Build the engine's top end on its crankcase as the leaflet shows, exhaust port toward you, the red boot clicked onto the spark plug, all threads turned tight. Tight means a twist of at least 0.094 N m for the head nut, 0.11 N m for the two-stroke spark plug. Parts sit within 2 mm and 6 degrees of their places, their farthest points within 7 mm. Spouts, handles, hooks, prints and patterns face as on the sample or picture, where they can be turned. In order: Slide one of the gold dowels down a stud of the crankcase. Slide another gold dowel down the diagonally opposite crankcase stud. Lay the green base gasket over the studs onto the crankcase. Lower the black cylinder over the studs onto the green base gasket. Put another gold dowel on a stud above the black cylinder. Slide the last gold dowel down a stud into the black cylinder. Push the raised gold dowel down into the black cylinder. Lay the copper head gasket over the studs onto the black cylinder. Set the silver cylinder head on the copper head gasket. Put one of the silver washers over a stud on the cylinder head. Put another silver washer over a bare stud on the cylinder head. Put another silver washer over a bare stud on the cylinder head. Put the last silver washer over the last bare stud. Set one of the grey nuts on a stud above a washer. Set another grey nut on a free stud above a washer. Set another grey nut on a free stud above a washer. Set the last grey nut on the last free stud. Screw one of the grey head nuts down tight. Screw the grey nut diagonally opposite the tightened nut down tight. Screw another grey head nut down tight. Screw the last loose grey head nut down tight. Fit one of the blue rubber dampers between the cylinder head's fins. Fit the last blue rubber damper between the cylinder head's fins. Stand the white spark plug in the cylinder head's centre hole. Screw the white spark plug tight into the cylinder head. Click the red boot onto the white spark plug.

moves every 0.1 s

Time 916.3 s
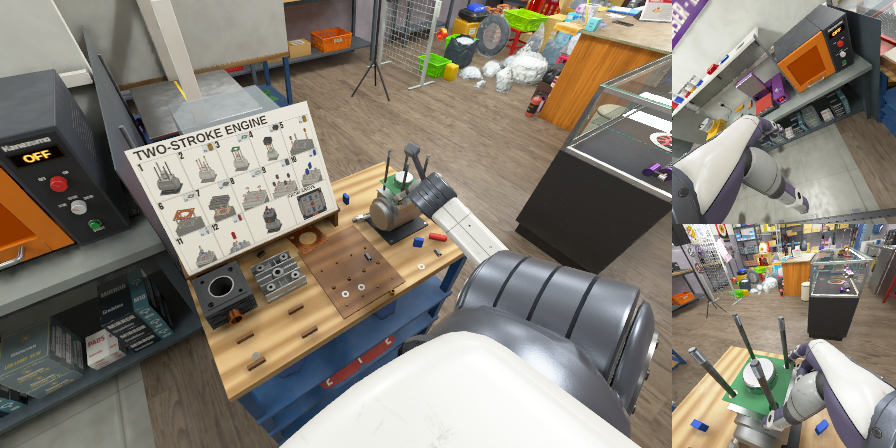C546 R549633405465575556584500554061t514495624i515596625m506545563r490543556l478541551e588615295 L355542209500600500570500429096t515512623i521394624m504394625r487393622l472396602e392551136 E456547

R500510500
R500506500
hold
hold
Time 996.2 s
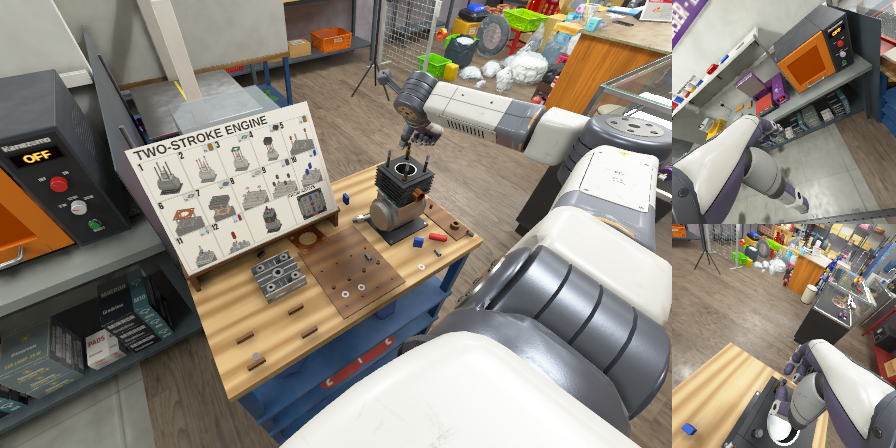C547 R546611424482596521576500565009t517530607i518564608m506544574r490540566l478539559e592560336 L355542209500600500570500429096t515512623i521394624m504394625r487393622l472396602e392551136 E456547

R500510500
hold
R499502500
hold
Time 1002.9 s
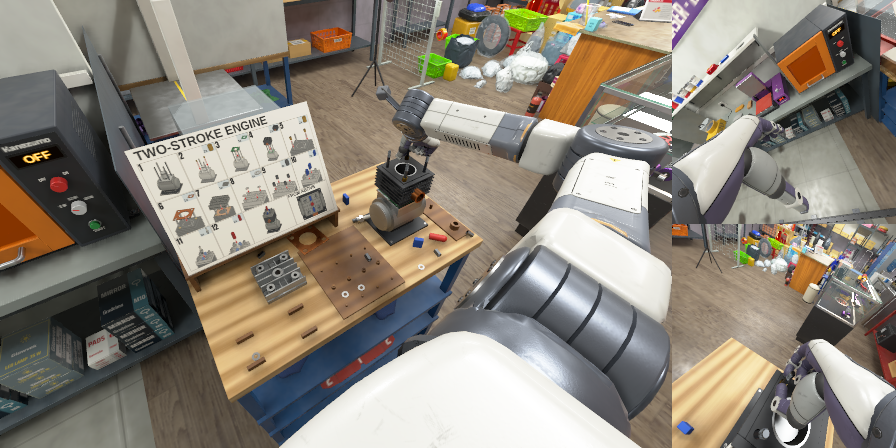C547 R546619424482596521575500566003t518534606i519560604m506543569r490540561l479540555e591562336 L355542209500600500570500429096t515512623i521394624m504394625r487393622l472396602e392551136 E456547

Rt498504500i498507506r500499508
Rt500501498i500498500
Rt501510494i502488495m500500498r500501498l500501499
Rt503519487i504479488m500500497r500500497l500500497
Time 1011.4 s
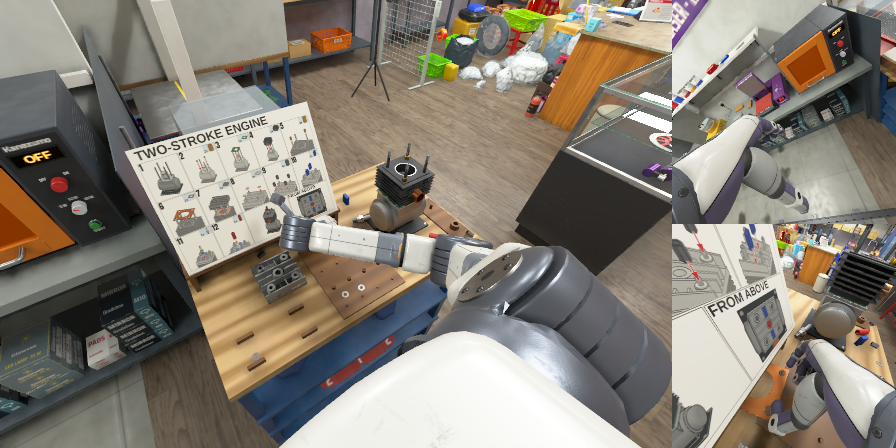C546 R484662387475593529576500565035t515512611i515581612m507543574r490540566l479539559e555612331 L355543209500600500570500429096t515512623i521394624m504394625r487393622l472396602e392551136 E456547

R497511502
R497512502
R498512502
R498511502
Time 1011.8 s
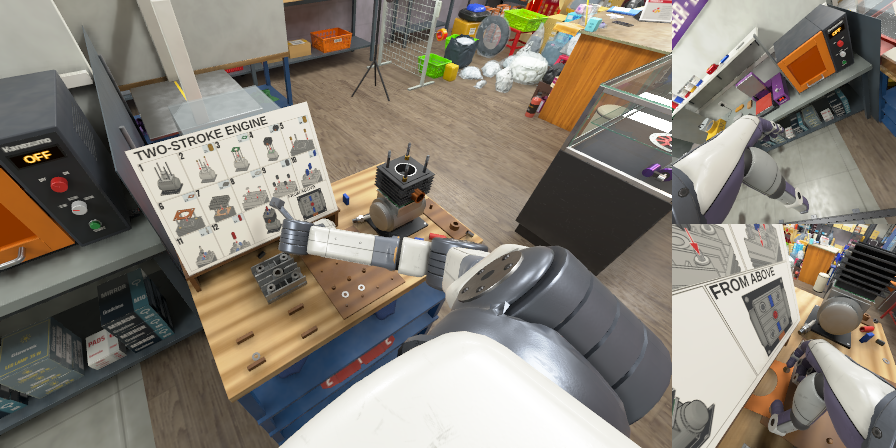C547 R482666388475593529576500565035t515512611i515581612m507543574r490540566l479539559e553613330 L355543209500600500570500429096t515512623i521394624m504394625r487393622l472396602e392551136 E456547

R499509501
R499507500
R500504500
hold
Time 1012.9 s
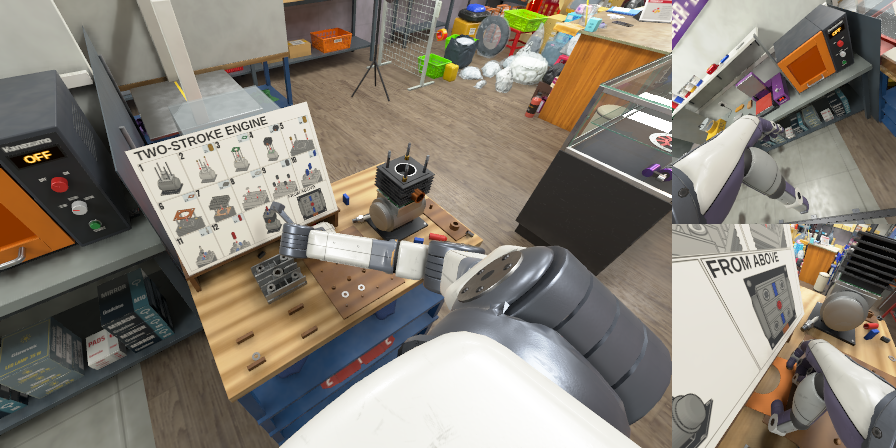C546 R482669388475592529576500565035t515512611i515581612m507543574r490540566l479539559e552614329 L355543209500600500570500429096t515512623i521394624m504394625r487393622l472396602e392551136 E456547

R503501493e505498501
R506501488499502500500t499500500
R507501485499503500500
R509501483500503500500
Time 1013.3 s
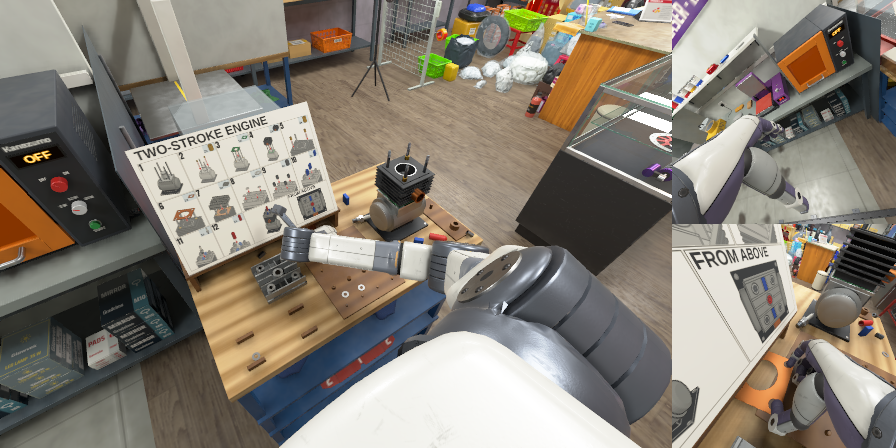C546 R484669384476593529577500564035t516513611i516581612m507543574r490540566l479539559e554614329 L355543209500600500570500429096t515512623i521394624m504394625r487393622l472396602e392551136 E456547

R509501482500503500500i499500500
R509501482500504500500
R508501482500504500500
R507501485500503499500
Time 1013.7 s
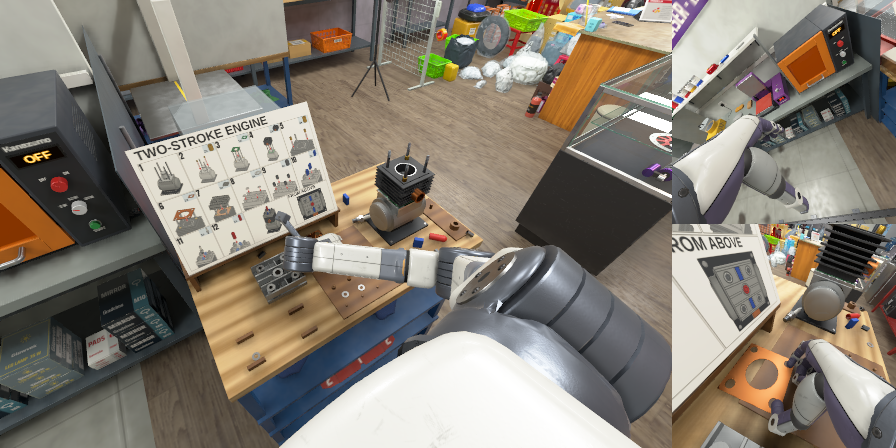C546 R487669379477593530579500561034t515513611i515581612m507543574r490540566l479539559e557615326 L355543209500600500570500429096t515512623i521394624m504394625r487393622l472396602e392551136 E456547

R506501488500502500500
hold
R502501497500501500500
Rt498499501
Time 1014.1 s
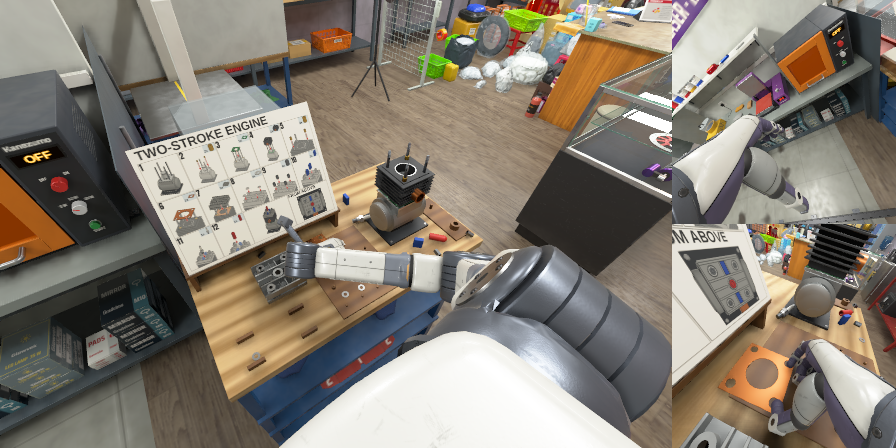C546 R489669375478593531581500559034t516513611i515581612m507543574r490540566l479539559e558616325 L355543209500600500570500429096t515512623i521394624m504394625r487393622l472396602e392551136 E456547

Ri500501500
hold
R500498501t501511496i502489496
R499493502t500502500i501497500
R499488503500499500500t500504499i500496499m500500498r500500498l500501498
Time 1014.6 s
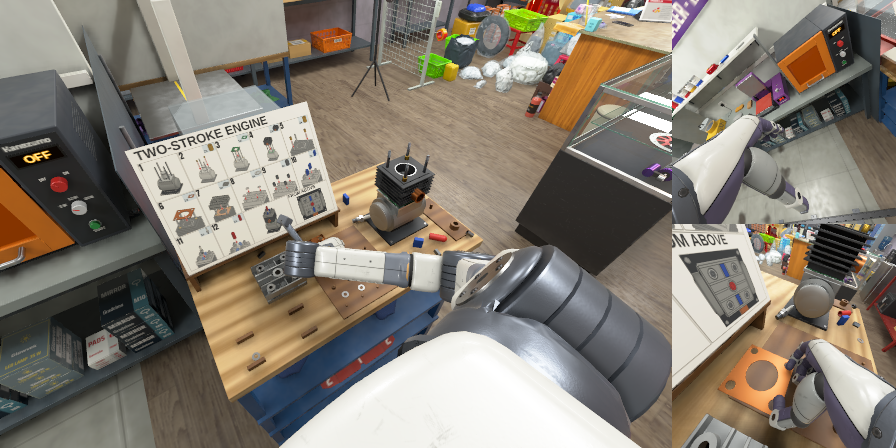C547 R489668375478593530581500559027t516518610i516576611m507543574r490541566l479539559e558615325 L355543209500600500570500429096t515512623i521394624m504394625r487393622l472396602e392551136 E456547

R499486502499496499500t500504499i500496499m500500497r500500497l501500497
R500489502498491498500t500500497i500500497m500500501r500500501l500500501e509489509
R500493502497484497500t501503498i500501499e515484510
R502496502496478496500t501502497i501496497m500500501r500500501l500500501
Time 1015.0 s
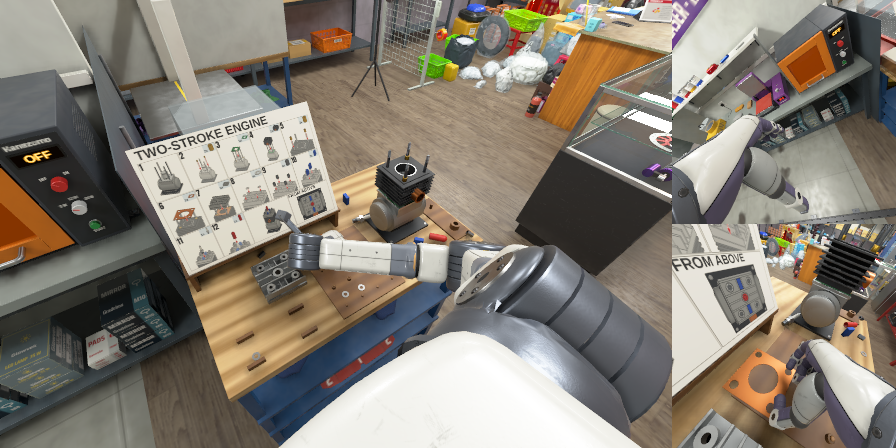C546 R489664375477594524572500570024t516520607i516575609m507543574r490540566l479539559e561612328 L355543209500600500570500429096t515512623i521394624m504394625r487393622l472396602e392551136 E456547

R502497501495473495500t501503499i501495499m500501500r500500501l500500501
R503497501495471495500t501502499
R502497501496469494500t501500500
R502498500497469494500t500503499i500497499m500500499r500500498l500500499
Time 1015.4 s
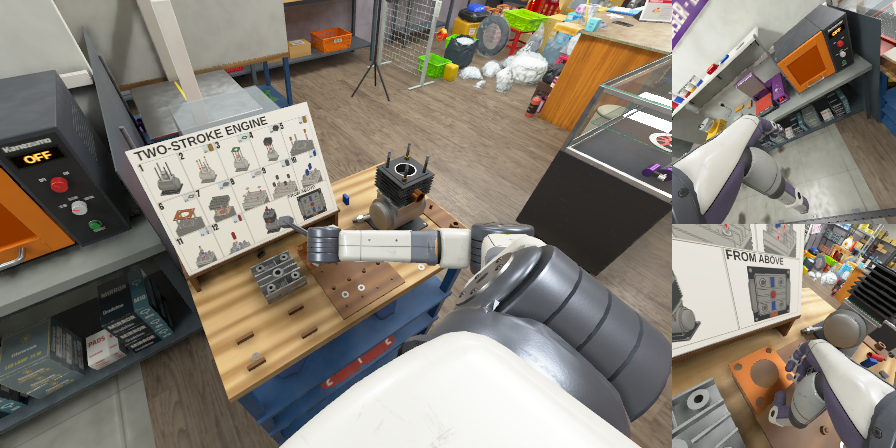C546 R489663375478597510540500592019t517523606i517570607m507544574r490540567l478539560e570603331 L355543209500600500570500429096t515512623i521394624m504394625r487393622l472396602e392552136 E456547

R501498500498469493500t499500500i500499500m500499500r500500499l500500499
R501499500498469493500t500503499i501496499m500500499r500500498l501501498e516474510
R501500500499469493500t500500501i500501501m500500501r500500501l501500501
R501502500500469493500
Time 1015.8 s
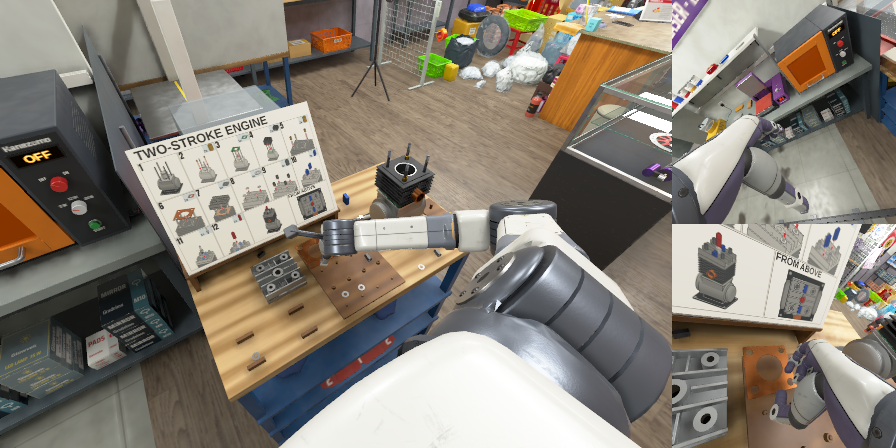C547 R490663375485599500500500600016t517525606i517568607m507544574r490540566l479539559e576594335 L355542209500600500570500429096t515512623i521394624m504394625r487393622l472396602e392551136 E456547

R501504499501470493500l500500501
R500505500501471493500
R499505501502471493500
R498503502503474494500
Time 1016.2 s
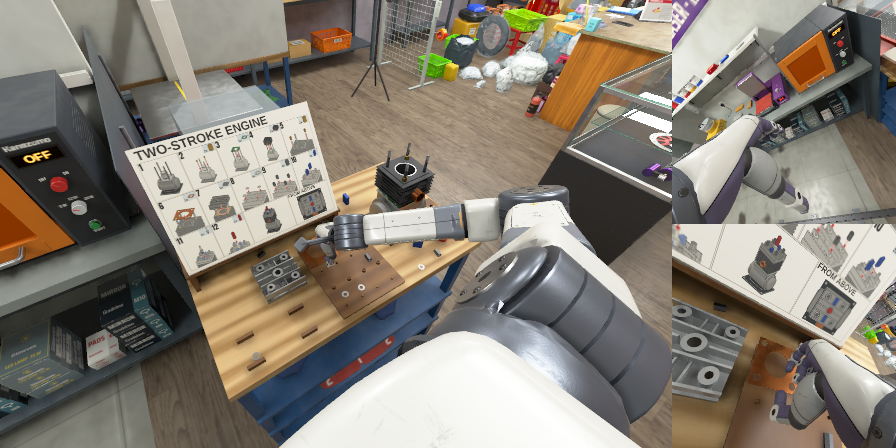C546 R490665375495600498462500592017t517524607i517569608m507544574r490540566l479539560e579588336 L355542209500600500570500429096t515512623i521394624m504394625r487393622l472396602e392551136 E456547

R498503502503478495500
R498502502502484497500
R498501502501490498500
R499501501500494499500
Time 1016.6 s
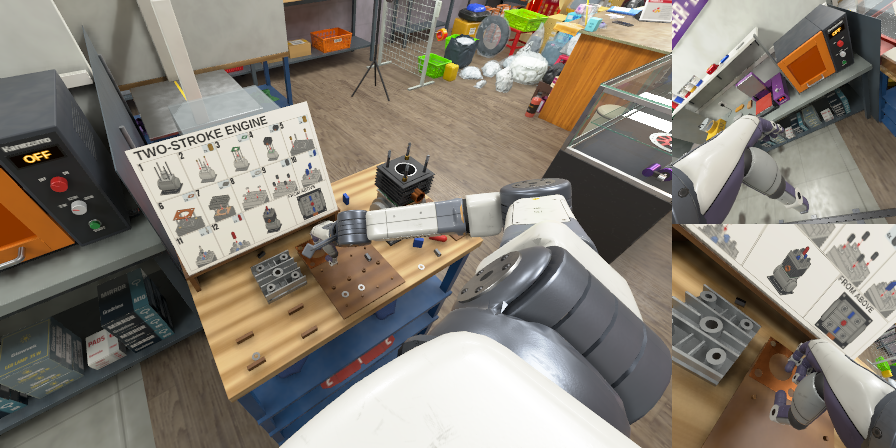C546 R490666375500600500444500583017t517524607i517569608m507544574r490540566l479539560e579586337 L355542209500600500570500429096t515512623i521394624m504394625r487393622l472396602e392551136 E456547

hold
hold
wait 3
R500503500500501499500
R500506499
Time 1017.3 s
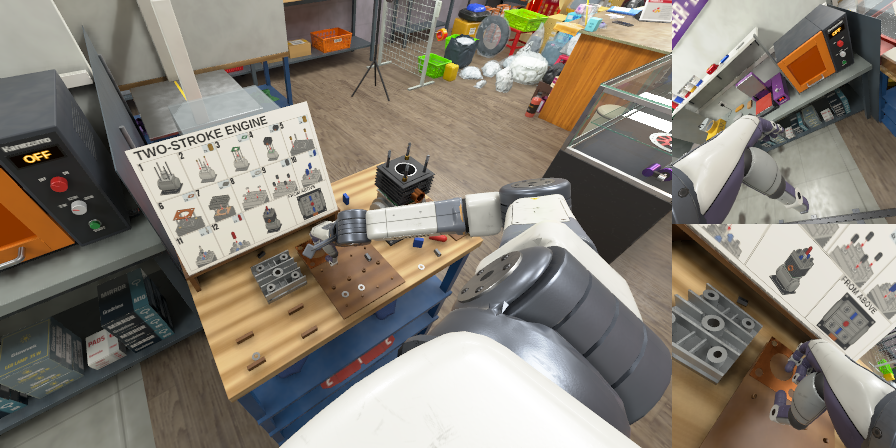C546 R490666375500600500443500582017t517524607i517569608m507544574r490540566l479539560e579586338 L355542209500600500570500429096t515512623i521394624m504394625r487393622l472396602e392551136 E456547

R499510499
R499511499
R499510499
R500507500
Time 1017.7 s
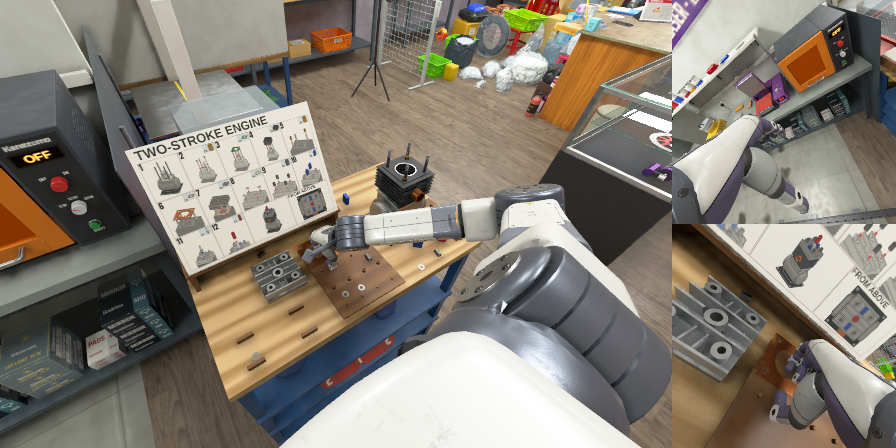C547 R490670375501600500444501583017t517524607i517569608m507544574r490540566l479539560e578588337 L355542209500600500570500429096t515512623i521394624m504394625r487393622l472396602e392551136 E456547

R501504500
hold
hold
hold
Rt501505500i500495500
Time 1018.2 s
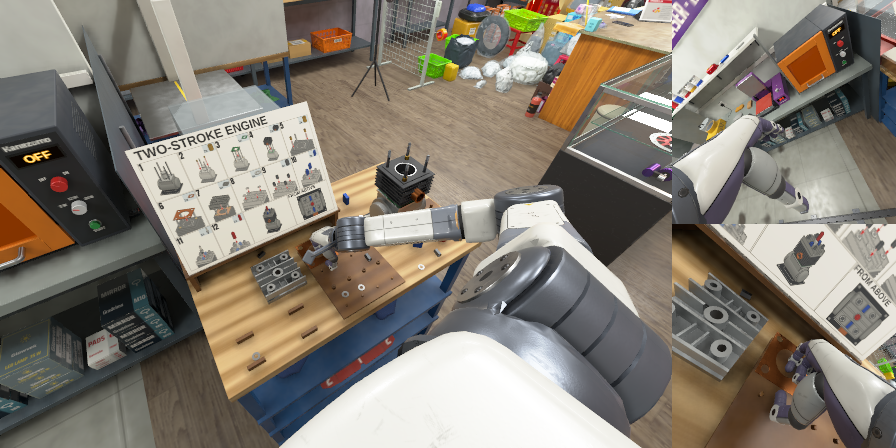C546 R490671375501600500444500583017t517524607i517569608m507544574r490540566l479539560e578589337 L355542209500600500570500429096t515512623i521394624m504394625r487393622l472396602e392551136 E456547

hold
Ri501495500
Ri501495500
Rt500501499i501495500
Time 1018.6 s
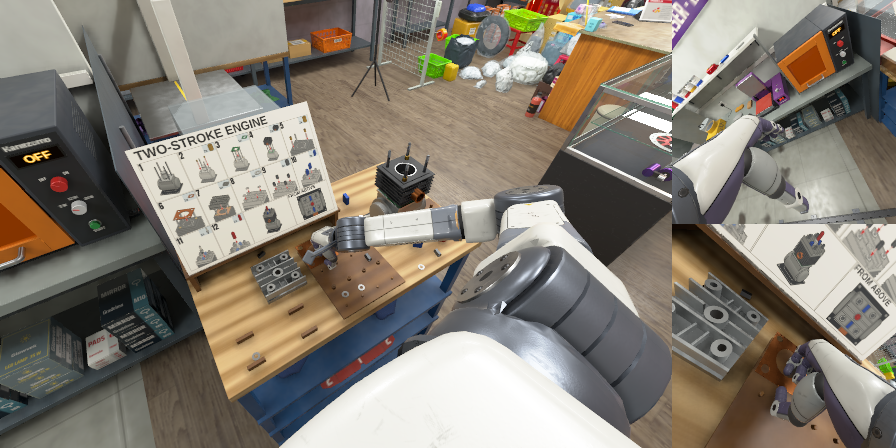C546 R490671375501600500444501583009t518529607i518563608m507544574r490540566l479539560e578589337 L355542209500600500570500429096t515512623i521394624m504394625r487393622l472396602e392551136 E456547

Rt500502499i500495500
Rt500503500i500495500
Rt500500499i500499500
R500501500t500503498i500497498m500500498r500500498l500500499
Rt500504498i501496497m500500497r500500497l500500497
Rm500500497l501500497
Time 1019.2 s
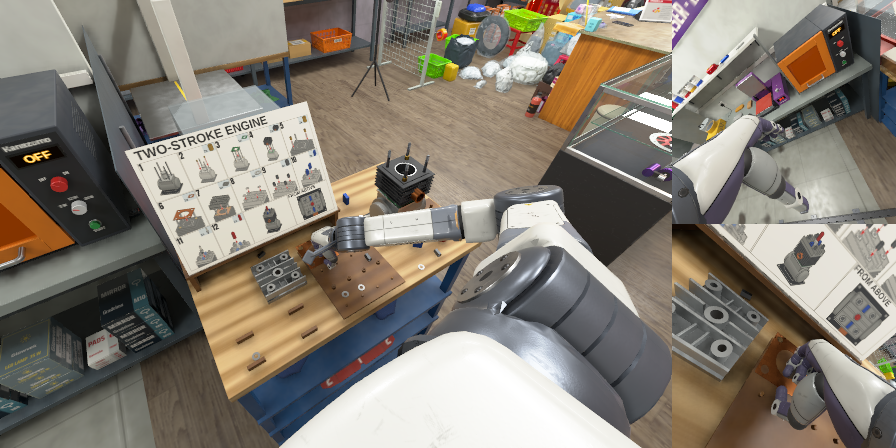C546 R490671375501600500444500583007t518530606i518561608m507544573r490540565l479539558e578589337 L355542209500600500570500429096t515512623i521394624m504394625r487393622l472396602e392551136 E456547

Rm500500497r500500497
Rm500500497r500500497l501501498
Rm500500497l500500498
Rm500500497r500500497l500500498
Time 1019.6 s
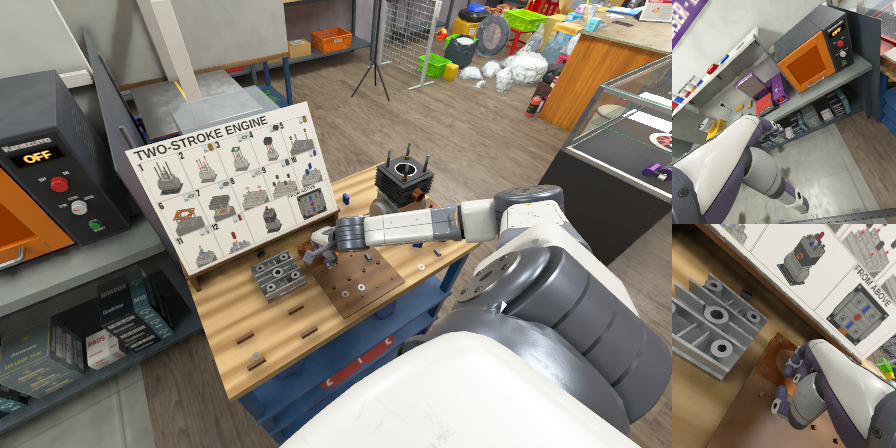C546 R490671375501600500444501583007t518531607i518561608m507544569r490540562l479540556e578589337 L355542209500600500570500429096t515512623i521394624m504394625r487393622l472396602e392551136 E456547

Rm500500497l500500498
Rm500500497r500500497l500501498
hold
R500499500m500500497r499501498l500501498
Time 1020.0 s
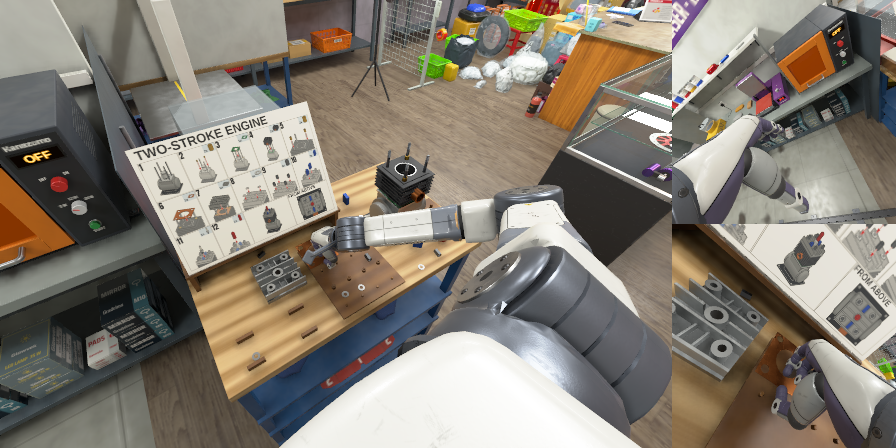C546 R490671375501600500444501583007t518531607i518561608m507544565r491540558l479540553e578589337 L355542209500600500570500429096t515512623i521394624m504394625r487393622l472396602e392551136 E456547

R500497500
R500492500
R501487499m500501499r500501499l500501499
R501485498
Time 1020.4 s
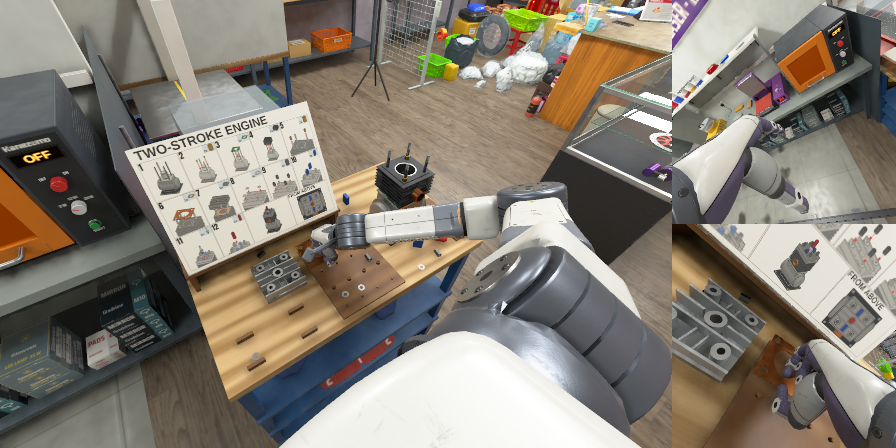C547 R490667375501600500444501583003t518533605i519558606m507544563r490541557l478542551e578587337 L355542209500600500570500429096t515512623i521394624m504394625r487393622l472396602e392551136 E456547

R501487498t500504499i500495499r500502499
R501492498i500497500
Rt500503501i500498502m500499512r500498510l501497509
R500499500t500503501i500497502
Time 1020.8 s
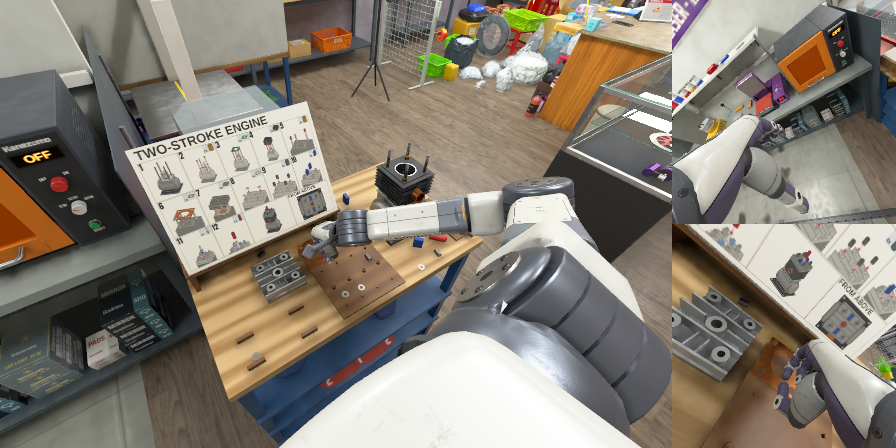C547 R490665374501600500444501583000t518536606i519554607m507543569r490540561l479539556e580585337 L355542209500600500570500429096t515512623i521394624m504394625r487393622l472396602e392551136 E456547

Rt500503501i500497501
R500500500t500498500i500502500r500500502
Rt499488500i498516499
Ri498516500
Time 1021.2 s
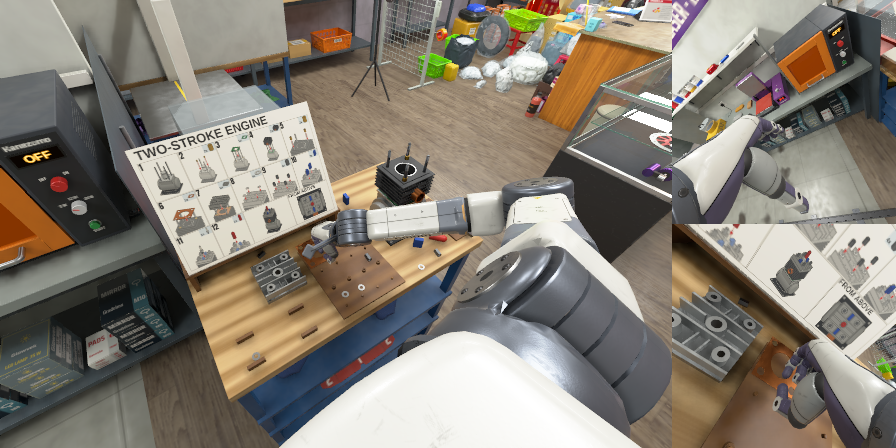C546 R490665374501600500444501583007t517531606i518562607m507544574r490540566l479539560e580585337 L355542209500600500570500429096t515512623i521394624m504394625r487393622l472396602e392551136 E456547

hold
Rt500497500
hold
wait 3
R500502501501500501500
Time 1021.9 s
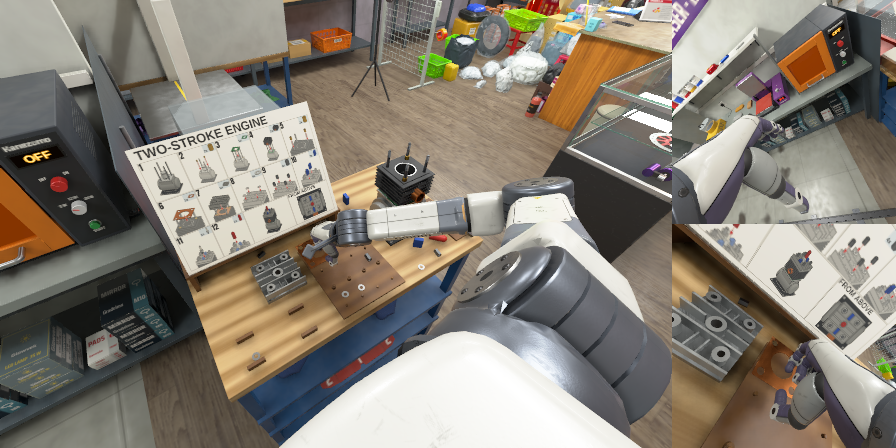C546 R490665374501600500444500583016t517526606i517569608m507544574r490540566l479539560e580585337 L355542209500600500570500429096t515512623i521394624m504394625r487393622l472396602e392551136 E456547

R500505501502500502500
R500508502503500502500
R499509502502500502500
R499509502502500501500
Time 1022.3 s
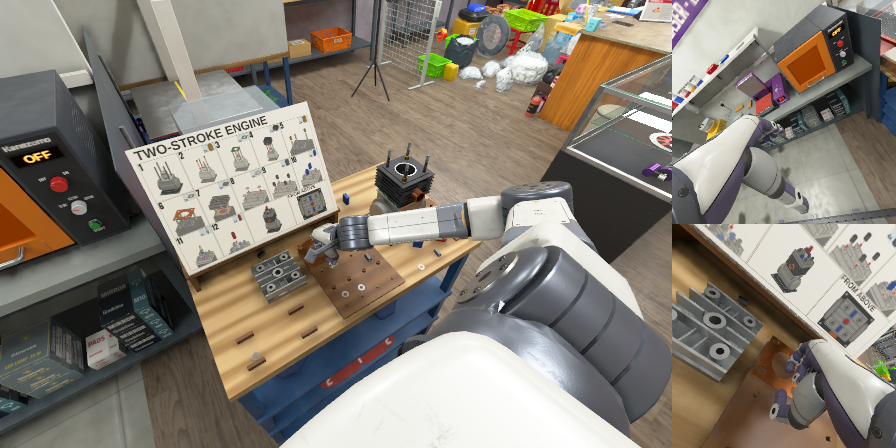C546 R490667375498600503444497583016t517526606i517569608m507544574r490540566l479539560e580587337 L355542209500600500570500429096t515512623i521394624m504394625r487393622l472396602e392551136 E456547

R499509501
R500509500
R500507500
R500505500
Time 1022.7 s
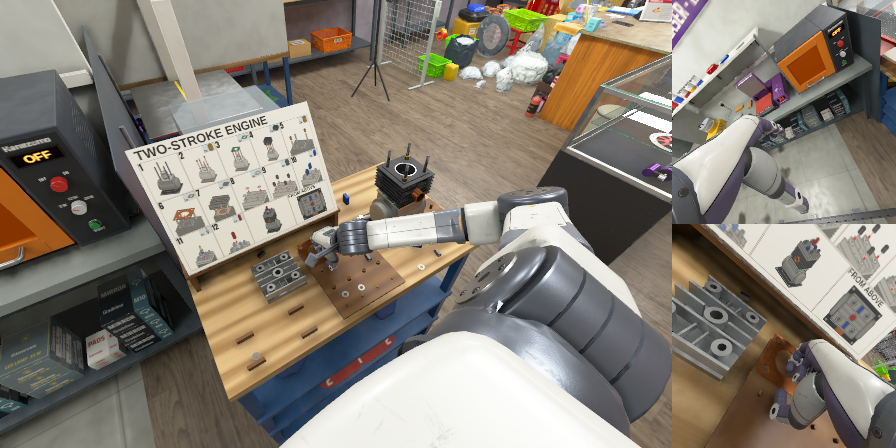C546 R490670375498600504444496583016t517526606i517569608m507544574r490540566l479539560e579589336 L355542209500600500570500429096t515512623i521394624m504394625r487393622l472396602e392551136 E456547

hold
hold
Rt500502500i500498500
Rt501505500i501495500
hold
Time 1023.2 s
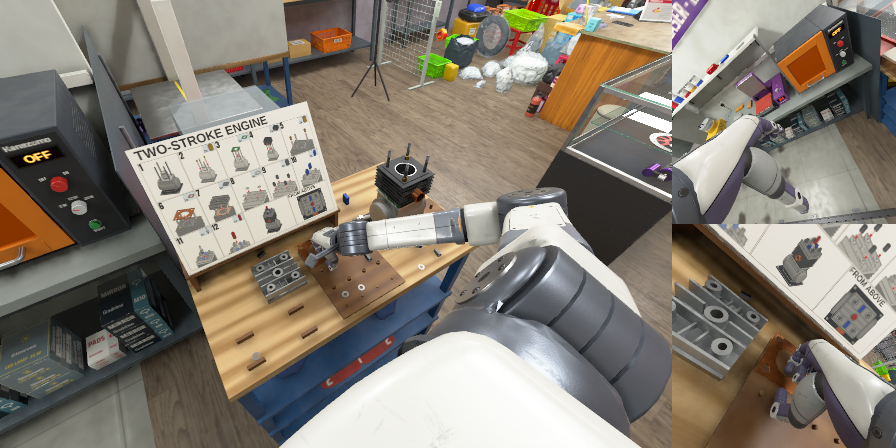C546 R490671375498600504444496583011t517528606i518565608m507544574r490540566l479539560e579589336 L355542209500600500570500429096t515512623i521394624m504394625r487393622l472396602e392551136 E456547

Rt500503500i500495500
Ri500495500
Rt500501500i501495500
Rt500502500i501495500
Rt500500499i500499499
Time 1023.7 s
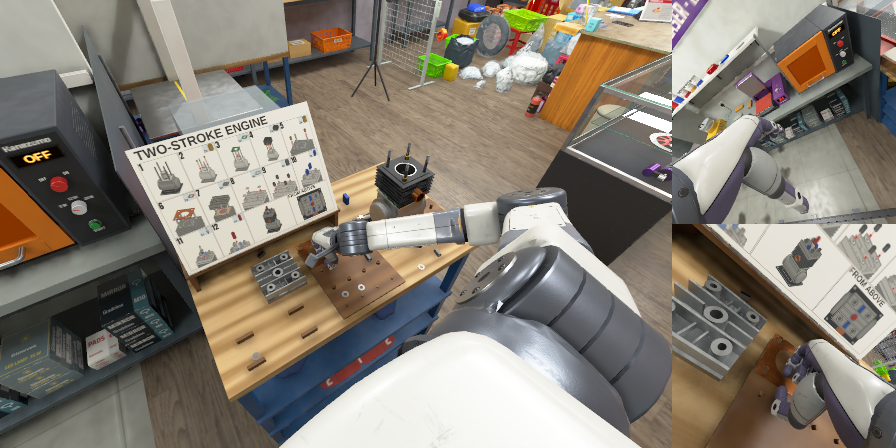C546 R490671375498600504444496583007t518530607i518561609m507544574r490540566l479539560e579589336 L355542209500600500570500429096t515512623i521394624m504394625r487393622l472396602e392551136 E456547

Rt500502499i500498498m500500497r500500498l500500498
Rr500500497
Rt500503499i500496498m500500497r500500497l501500497
Ri501495498m500500497r500500497
